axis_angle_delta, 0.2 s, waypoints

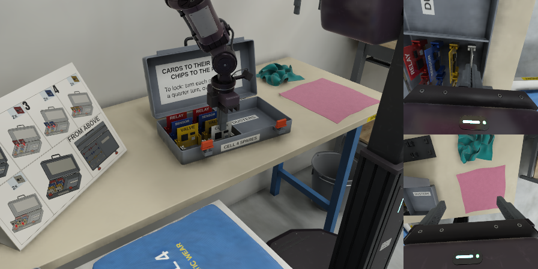R 417 -153 328, 0 0 -100, 0 -100 0, 110. L 247 329 77, 1 0 -100, -100 7 -1, 1. Base. Camera -532 871 638, 73 -44 -53, -52 -86 0

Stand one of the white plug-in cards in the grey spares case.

right position: 0.0 0.0 0.0; rotation: 0.52 -0.86 0.02 0.1
left position: -0.1 0.1 -0.4; rotation: 0.81 0.56 0.14 0.2; gripper: 0.1
